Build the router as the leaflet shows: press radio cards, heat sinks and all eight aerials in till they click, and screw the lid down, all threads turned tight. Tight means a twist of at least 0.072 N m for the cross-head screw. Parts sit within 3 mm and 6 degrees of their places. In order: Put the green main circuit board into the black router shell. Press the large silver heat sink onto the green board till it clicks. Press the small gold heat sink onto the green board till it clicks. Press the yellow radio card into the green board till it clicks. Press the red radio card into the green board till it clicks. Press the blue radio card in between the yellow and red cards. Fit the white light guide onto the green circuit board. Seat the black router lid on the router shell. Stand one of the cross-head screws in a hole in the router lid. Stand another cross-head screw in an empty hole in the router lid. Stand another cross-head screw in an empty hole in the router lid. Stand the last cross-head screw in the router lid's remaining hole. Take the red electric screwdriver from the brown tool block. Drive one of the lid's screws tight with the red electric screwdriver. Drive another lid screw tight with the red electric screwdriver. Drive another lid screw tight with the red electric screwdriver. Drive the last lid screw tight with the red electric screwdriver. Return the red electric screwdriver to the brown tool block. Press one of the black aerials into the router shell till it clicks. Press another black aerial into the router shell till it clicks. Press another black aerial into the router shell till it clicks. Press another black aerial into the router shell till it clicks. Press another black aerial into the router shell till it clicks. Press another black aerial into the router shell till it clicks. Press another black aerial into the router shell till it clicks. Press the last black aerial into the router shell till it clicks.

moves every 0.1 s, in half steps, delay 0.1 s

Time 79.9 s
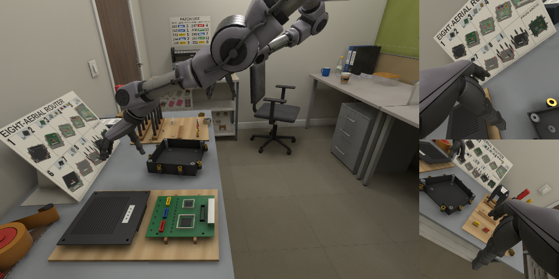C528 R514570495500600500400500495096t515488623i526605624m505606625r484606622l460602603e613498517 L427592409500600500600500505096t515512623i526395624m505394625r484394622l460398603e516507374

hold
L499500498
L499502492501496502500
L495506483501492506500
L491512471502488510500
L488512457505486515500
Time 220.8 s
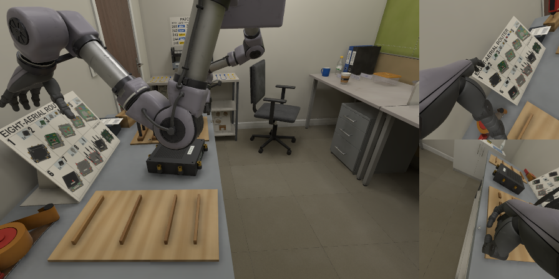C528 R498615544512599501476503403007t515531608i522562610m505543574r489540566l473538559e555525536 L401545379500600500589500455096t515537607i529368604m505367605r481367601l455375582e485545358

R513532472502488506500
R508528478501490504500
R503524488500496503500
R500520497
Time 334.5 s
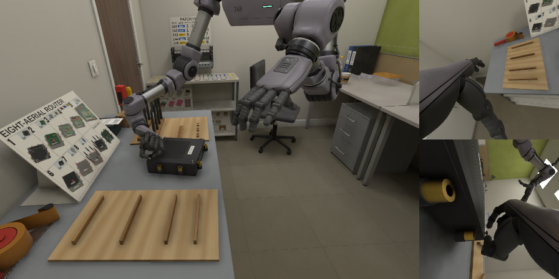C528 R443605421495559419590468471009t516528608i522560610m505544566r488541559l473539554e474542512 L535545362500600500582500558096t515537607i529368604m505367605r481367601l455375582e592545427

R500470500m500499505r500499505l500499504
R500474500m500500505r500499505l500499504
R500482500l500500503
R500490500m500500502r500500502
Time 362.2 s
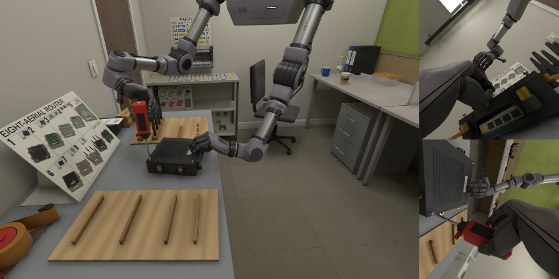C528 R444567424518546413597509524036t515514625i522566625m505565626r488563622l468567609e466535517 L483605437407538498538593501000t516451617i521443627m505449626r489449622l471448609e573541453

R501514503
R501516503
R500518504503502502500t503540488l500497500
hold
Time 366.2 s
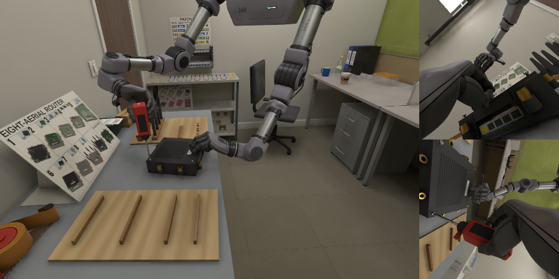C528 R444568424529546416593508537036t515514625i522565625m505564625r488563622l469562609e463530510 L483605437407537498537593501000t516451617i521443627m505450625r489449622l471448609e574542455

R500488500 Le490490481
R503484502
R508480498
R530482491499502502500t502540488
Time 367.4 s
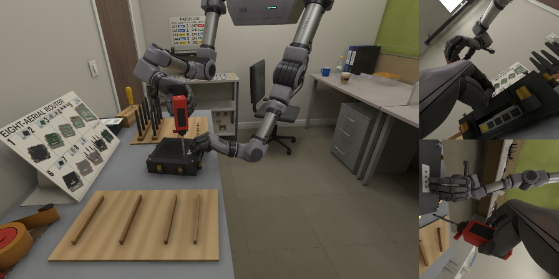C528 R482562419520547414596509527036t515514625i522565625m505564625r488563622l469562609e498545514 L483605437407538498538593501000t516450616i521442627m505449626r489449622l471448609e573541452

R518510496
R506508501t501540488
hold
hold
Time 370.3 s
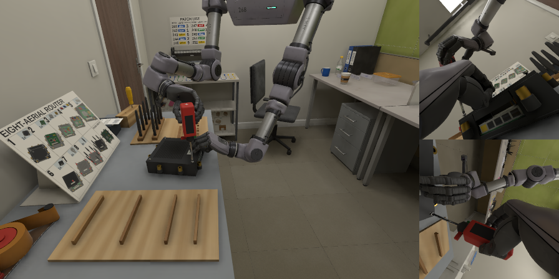C528 R485567418519545413597506524036t513514624i522565625m505564625r488564622l469562609e501546515 L483605437407538498538593501000t516449616i521442627m505449626r489449622l471448609e573541452

R503512504503502502500
hold
R501512503
hold
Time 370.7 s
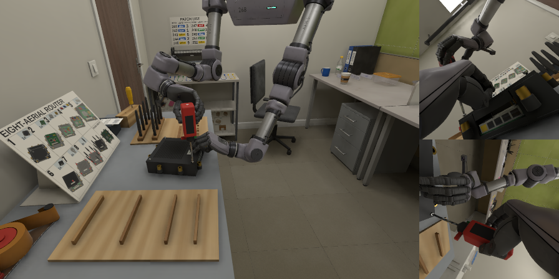C528 R485567418518546413597506523036t513514624i522565625m505564625r488564622l469562609e502546515 L483605437407538498538593501000t516449616i521442627m505449626r489449622l471448609e573541452

hold
hold
hold
R500512504502502501500
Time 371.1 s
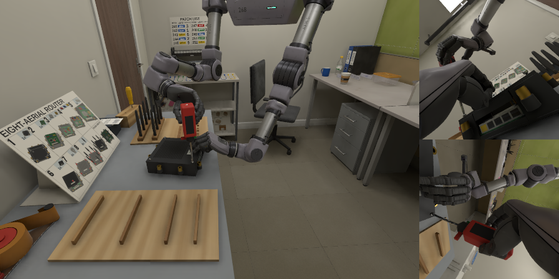C528 R485567418518546413597506523036t513514624i522565625m505564625r488564622l469562609e502546515 L483605437407538498538593501000t516449616i521442627m505449626r489449622l471448609e573541452

hold
Rt506540488
R501510503
hold
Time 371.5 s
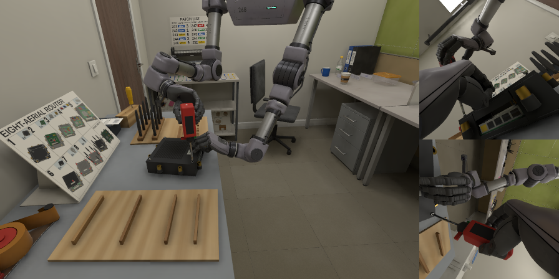C528 R485568418517546413597506522036t514514625i522565625m505564625r488564622l469562609e502546515 L483605437407538498538593501000t516449616i521442627m505449626r489449622l471448609e573541452

hold
hold
hold
hold
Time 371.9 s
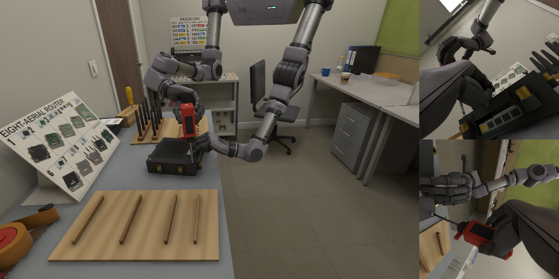C528 R485568418517546413597506522036t514514625i522565625m505564625r488563622l469562609e502546515 L483605437407538498538593501000t516449616i521442627m505449626r489449622l471448609e573541452

R503510504500502500500
hold
hold
hold
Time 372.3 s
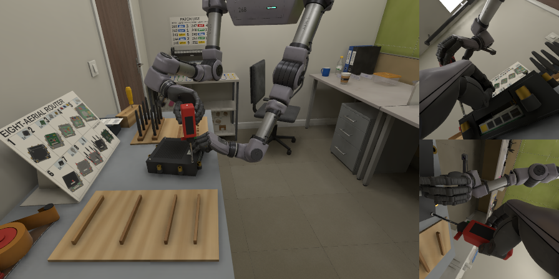C528 R485568418516546413597507522036t514514625i522565625m505564625r488564622l469562609e502546516 L483605437407538498538593501000t516449616i521442627m505449626r489449622l471448609e573541452

R501500503500500500500 Le493494487
hold
Lt497513504
hold
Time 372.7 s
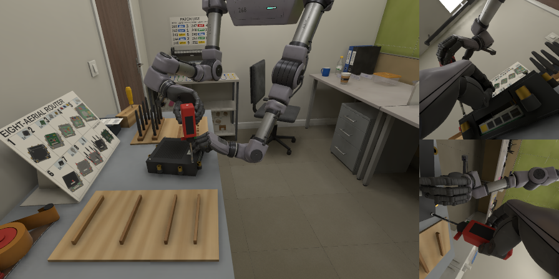C528 R485568418517546413597507522036t514514625i522565625m505564625r488563622l469562609e502546516 L483605437407538498538593501000t516449616i521442627m505449626r489449622l471448609e571539450

R500500500
R500500500500500500500
R497500501500490500500 L506500506
R496500500500480500500
R496498500500478500500 L507500504
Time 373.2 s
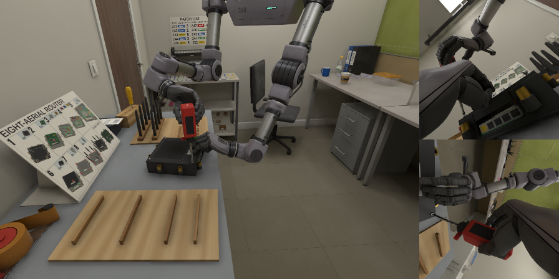C528 R484568418522546414596507528036t515514625i522565625m505564625r488563622l469562609e498545513 L483605437407538498538593501000t516451616i521443627m505450625r489449622l471448609e570539448

R499498502500482500500 L507500504
R500492500500488500500t503540488 L507502504
R499484502 L505504503e518516526
R497472505 L504506505t497510504e524522539
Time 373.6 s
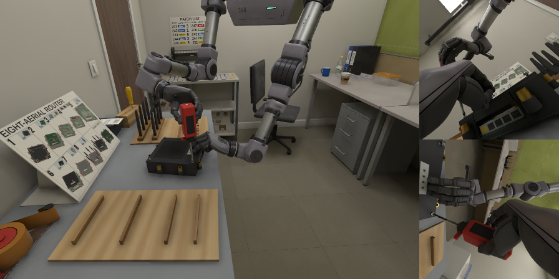C528 R484566418532546417592507539036t515514625i522565625m505564625r488563622l469562609e495544510 L483605437407537498537593501000t516452616i521444627m505451625r489449622l471448609e570539449

R492458514500504500500 Le521518532
R485444535500508500500
R482442565501510498500 Le502500501
R490456593501510498500
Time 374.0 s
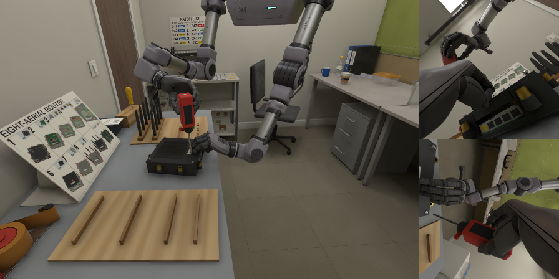C528 R482556424528546416593507535036t515514625i522565625m505564625r488563622l469562609e492546519 L483605437407538498538593501000t516450616i521443627m505450625r489449622l471448609e572541452

R502476611500508500500t502540488 L504502505
R520500616498506499500
R532520612
R539536590498502499500
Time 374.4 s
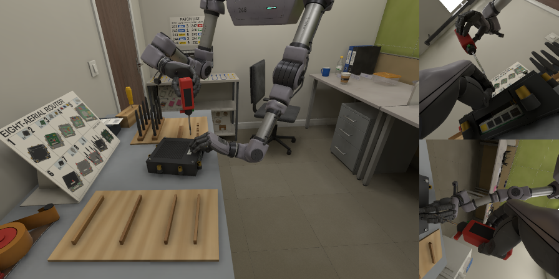C528 R484553448523547415596506529036t515514625i522565625m505564625r488563622l469562609e489546551 L483606437407538498538593501000t516449616i521442627m505450626r489449622l471448609e572541452

R540544568500504500500
R530540537
R516532516
R504518505
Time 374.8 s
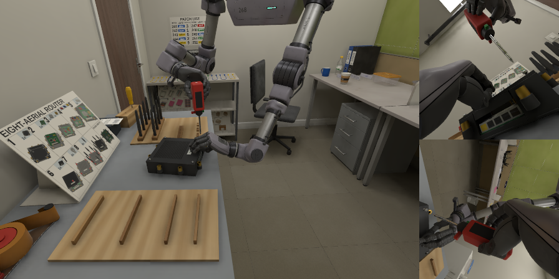C528 R491562460521546414596506527036t515514625i522565625m505564625r488563622l469562609e496545563 L483606437407538498538593501000t516449615i521442627m505449626r489449622l471448609e572541452

hold
Lt497514504
Rt501540488l501499500
R500500500
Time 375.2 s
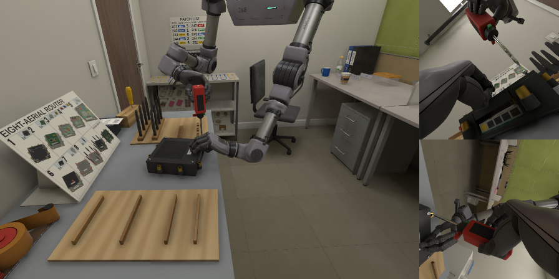C528 R491563461521547414596506527036t514514625i522565625m505564625r488563622l469562609e496545563 L483606437407538498538593501000t516449615i521442627m505449626r489449622l471448609e572541452

R500506500498504499500
R499510502497506501500
R499512502 Lt496514505
R500510500500502500500
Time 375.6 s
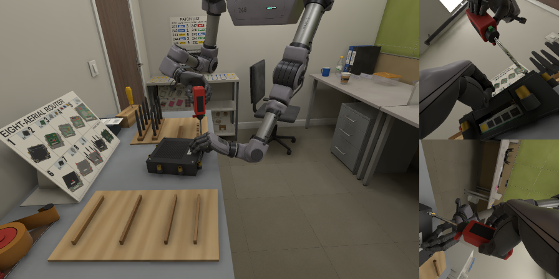C528 R491565461519546413597507525036t514514625i522565625m505565625r488564622l469562609e498545564 L483606437408538498538593501000t516449615i521442627m505450625r489449622l471448609e572541452

R500510500
R499508502
hold
hold
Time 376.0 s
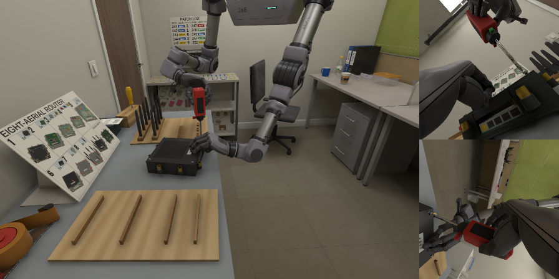C528 R491566460519545413597506524036t513514624i522565625m505565625r488564622l469562609e498545564 L483606437407538498538593501000t516449615i521442627m505450625r489449622l471448609e572541452

R499506502
hold
hold
hold
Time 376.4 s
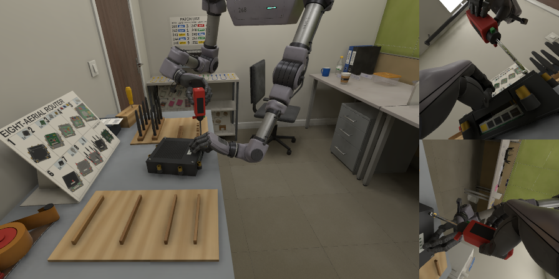C528 R491566460519545413597506524036t513514624i522565625m505565625r488564622l469563609e499545564 L483606437407538498538593501000t516449615i521442627m505450625r489449622l471448609e572541452

hold
Rt504539488m500489496l501498500
hold
hold
